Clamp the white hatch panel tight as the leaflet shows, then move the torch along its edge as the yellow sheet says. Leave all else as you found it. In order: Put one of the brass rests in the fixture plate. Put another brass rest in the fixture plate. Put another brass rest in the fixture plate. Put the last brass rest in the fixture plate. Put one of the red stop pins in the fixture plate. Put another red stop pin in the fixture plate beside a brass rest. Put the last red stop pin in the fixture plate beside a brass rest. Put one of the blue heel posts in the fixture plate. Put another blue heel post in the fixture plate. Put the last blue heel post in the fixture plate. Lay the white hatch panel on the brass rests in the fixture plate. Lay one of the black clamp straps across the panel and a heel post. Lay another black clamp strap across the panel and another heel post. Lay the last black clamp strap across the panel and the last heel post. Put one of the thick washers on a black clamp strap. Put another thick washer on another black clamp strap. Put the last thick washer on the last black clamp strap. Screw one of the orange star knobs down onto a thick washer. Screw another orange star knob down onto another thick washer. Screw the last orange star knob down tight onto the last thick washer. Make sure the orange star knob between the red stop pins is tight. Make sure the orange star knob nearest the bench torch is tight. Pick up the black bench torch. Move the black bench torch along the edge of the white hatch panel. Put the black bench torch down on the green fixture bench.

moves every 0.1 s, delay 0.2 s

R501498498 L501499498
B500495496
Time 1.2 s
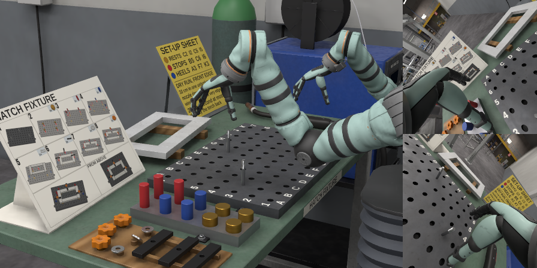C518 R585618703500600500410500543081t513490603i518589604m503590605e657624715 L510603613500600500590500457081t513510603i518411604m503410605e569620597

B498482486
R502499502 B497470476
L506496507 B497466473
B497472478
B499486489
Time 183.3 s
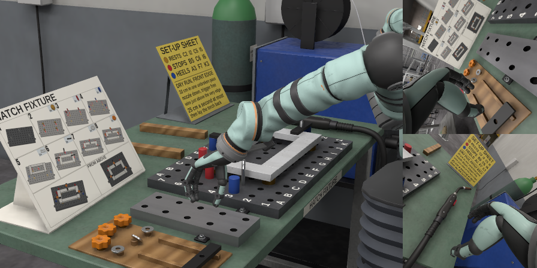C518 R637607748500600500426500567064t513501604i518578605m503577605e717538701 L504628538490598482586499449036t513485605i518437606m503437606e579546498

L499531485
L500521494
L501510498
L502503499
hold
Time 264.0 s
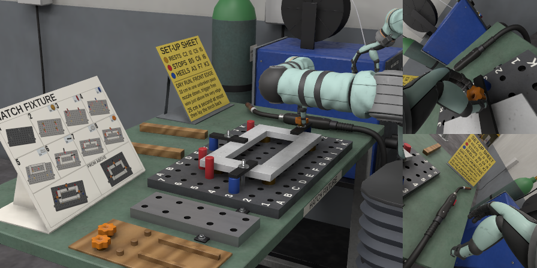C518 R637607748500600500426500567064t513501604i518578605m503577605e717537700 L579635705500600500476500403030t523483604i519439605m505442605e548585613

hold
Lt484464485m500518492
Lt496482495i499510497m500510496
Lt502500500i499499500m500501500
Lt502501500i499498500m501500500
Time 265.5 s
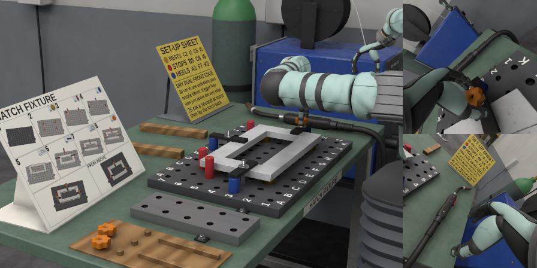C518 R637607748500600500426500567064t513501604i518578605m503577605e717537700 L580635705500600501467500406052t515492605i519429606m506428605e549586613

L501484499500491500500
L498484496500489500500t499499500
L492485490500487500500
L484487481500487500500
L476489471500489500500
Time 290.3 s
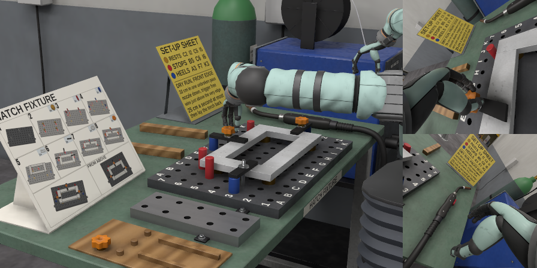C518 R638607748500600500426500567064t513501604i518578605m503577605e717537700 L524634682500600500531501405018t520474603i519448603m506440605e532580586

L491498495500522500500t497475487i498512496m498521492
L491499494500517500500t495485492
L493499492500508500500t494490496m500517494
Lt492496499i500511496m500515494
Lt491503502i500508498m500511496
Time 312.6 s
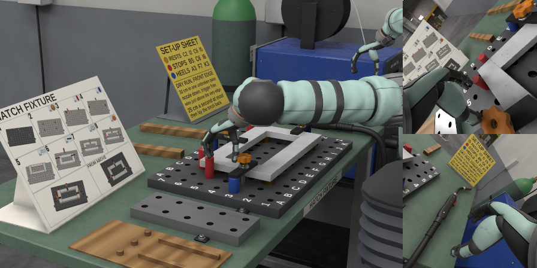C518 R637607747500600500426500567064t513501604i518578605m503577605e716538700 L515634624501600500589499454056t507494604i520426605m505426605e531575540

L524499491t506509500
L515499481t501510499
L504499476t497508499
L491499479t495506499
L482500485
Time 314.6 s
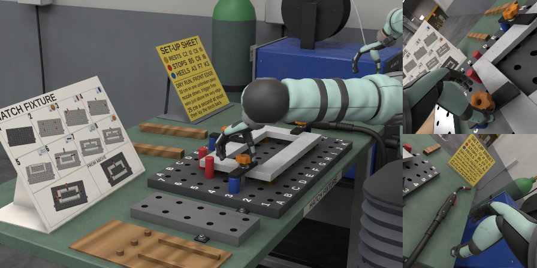C518 R638607747500600500426500567064t513501604i518578605m503577605e717537700 L522634618501600500589500455067t521505603i520425605m506426605e533574535

L495499524t502491501
L509498522t506493501
L520498515t510497501
L525499503t511502501
L525499492t510509501
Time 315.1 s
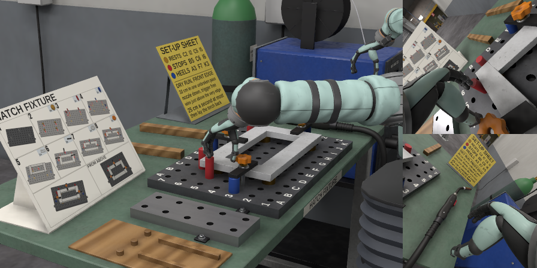C518 R637607747501600500426500567064t513501604i518578605m503577605e717537701 L515635625501600500589499454056t503494603i520425605m506426605e530576542

L516500481t504514501
L506500476t499514500
L500500483t495511499
L498500493t494507499
Lt493502500
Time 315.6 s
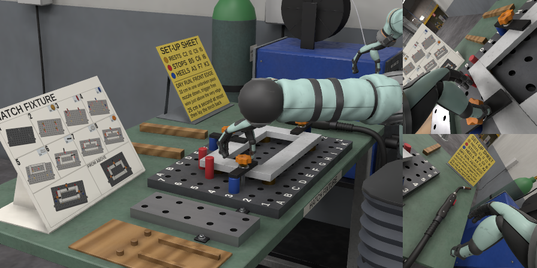C518 R638607748500600500426500567064t513501604i518578605m503577605e717537700 L526634622500600500589500455057t522495605i520425605m506426605e531575539

Lt494500500
Lt494497500
Lt495495500
L496498495t496495500
L487499490t497494500
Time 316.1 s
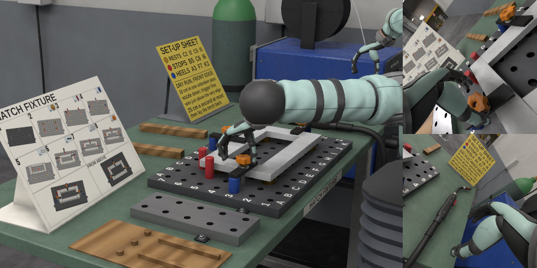C518 R637607748500600500426500567064t513501604i518578605m503577605e717537700 L525635621500600500589500455065t514503604i520425605m506426605e532575538

L479499492t497493500
L476499502t498491501
L482499513t501491501
L492499521t504492501
L504498521t507494501e494502522
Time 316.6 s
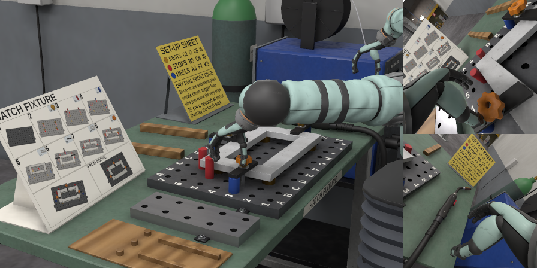C518 R638606747500600500426500567064t513501604i518578605m503577605e717537701 L518635619500600500589500455061t507499604i520425605m506426605e532575535

L516498517t509497501
L522498507t509502500
L524499495t508507500
L519500485t504510500
L509500477t499513500
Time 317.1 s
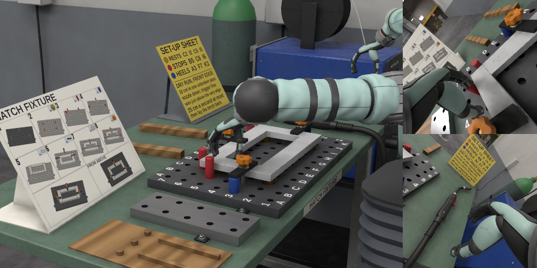C518 R637607748500600500426500567064t513501604i518578605m503577605e717537700 L520635628500600500589500455047t513485605i520425605m506426605e530576544

L496500476t495512500
L485500481t493508499
L478500490500498500500t492502500
L475500501500493500500t491496500
L480499511500490500500t494491500
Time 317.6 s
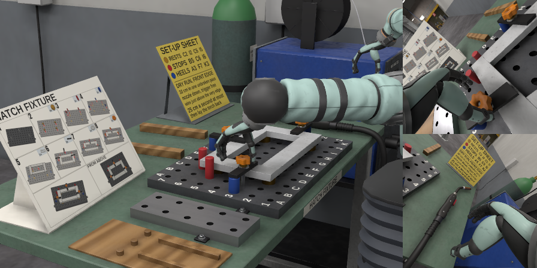C518 R638607748500600500426500567064t513501604i518578605m503577605e717537700 L523635619500600500589500455066t521504604i520425605m506426605e532574536

L490499519500488501500t500489501
L501499524500488501500t506489501
L512499523500488500500t512493502
L522498514500487500500t513500501
L527497498500487501500t508503501
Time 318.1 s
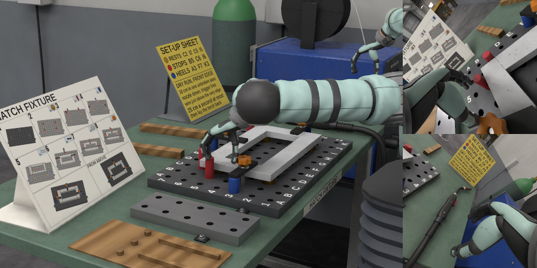C518 R637607747500600500426500567064t513501604i518578605m503577605e716537701 L515635623500600500595500469058t501496603i520425605m506426605e530576544

L527497484500488501500t502504500
L522497474500489500500
L513498476500491500500
L505498488
Lt499501500
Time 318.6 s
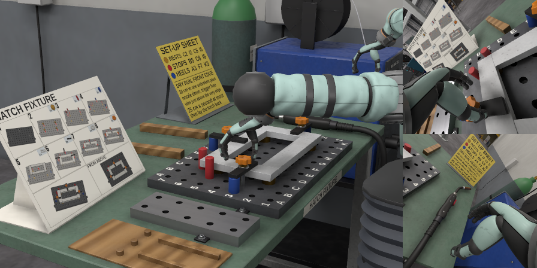C518 R638607748500600500426500567064t513501604i518578605m503577605e717537700 L528635622500600501600500493057t514495604i520425605m506426605e529574550

L501499500
hold
Lt500493500i500506500m500506500
Lt500487500i500512500m500511500
Lt500487500i500513500m500512500
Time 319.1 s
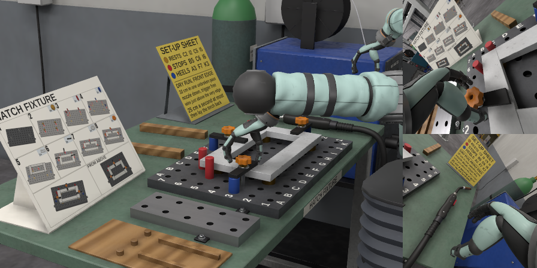C518 R637607748500600500426500567064t513501604i518578605m503577605e717537701 L529635619500600500600500497058t513496604i520425605m506426605e529573549

Lt500488500i500512500m500512500
Lt500490500i500512500m500512500
Lt500495499i500502500m499503499
Lt502479495i499508498m499509496
Lt503465487i498515495m499516493
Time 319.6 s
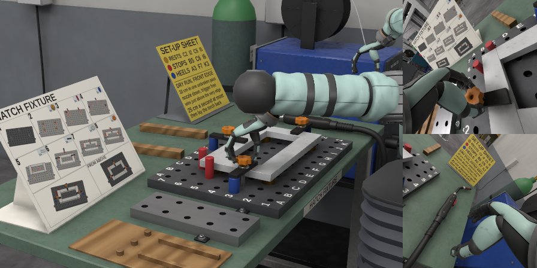C518 R637607748500600500426500567064t513501604i518578605m503577605e717537701 L529634619500600500600500497035t513485605i520438605m506437606e529573549

Lt504462484i498518494m499518492
Lt502467488i498517495m500518493
Lt501473491i498514496m500516494
Lm500516495
Lt502470489i497515496m500517494
Lt501471490
L501499498500508500500t501472491i498514497m500516495
L501499498500522500500
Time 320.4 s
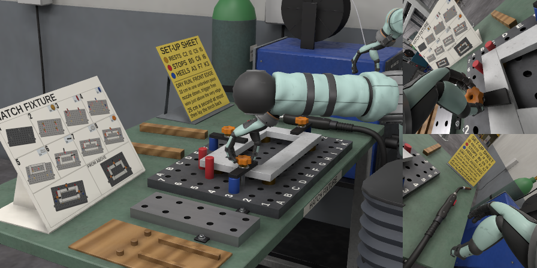C518 R637607748500600500426500567064t513501604i518578605m503577605e717537700 L529635619500600500600500497031t514483604i521440605m505438605e529573549

L501499498500532500500t501468488i498516495m499518494
L501499498501536500500t500465486i497518495m500519493e509498466
L501499499501537500500t499462483i497520493m500521491
L502498499500537500500
L502498499500536500500t496462484m500520492
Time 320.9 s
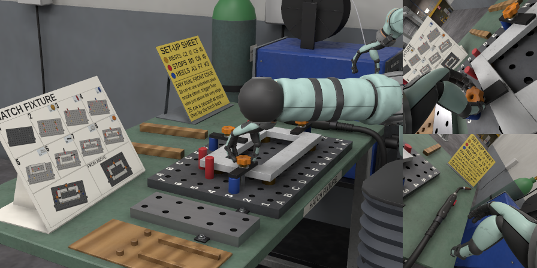C518 R637607747500600500426500567064t513501604i518578605m503577605e717537700 L529635619500600500590500456031t518482604i520440605m504439605e532574538

L502499499500536499500t494463484
L502499498500537499500
L501499497501537499500t490465484
L500498497502533500500t489466484m502521491
L499498498501528500500
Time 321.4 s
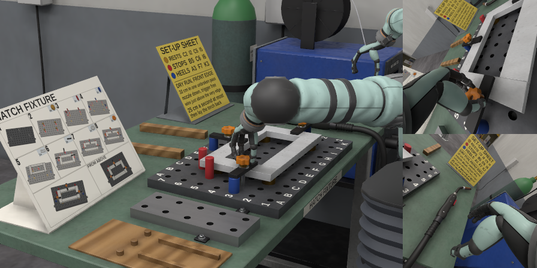C518 R637607748500600500426500567064t513501604i518578605m503577605e717538700 L529635619500600499542499409026t522479604i520441605m502439605e537571526

L498498498500525500500t486468485
L497498497500524500500t494469485i498516495m502519492
L495498497500523499500
L495498497500523499500
L495498498500518500500
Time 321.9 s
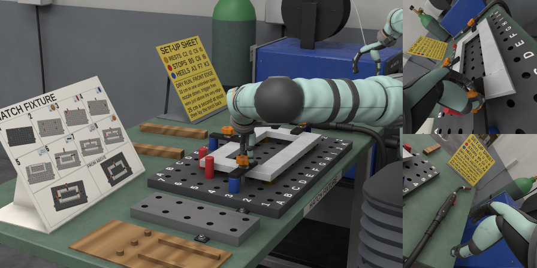C518 R638607748500600500426500567064t513501604i518578605m503577605e717538700 L531635619500600500491500400018t524474603i520446604m502440605e537572526

L495497498500509500500t491476488
hold
L496497497
hold
L496497497499503500500
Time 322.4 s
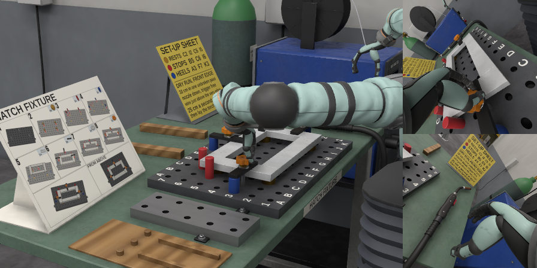C518 R638607748500600500426500567064t513501604i518578605m503577605e716538700 L530635619500600501466501406013t529469601i520445604m504442604e535574528

L496497497499510500500
L496497497499514500500
L495497497499515499500
L495497498500515499500e496502510
L495497498500515500500t489482490
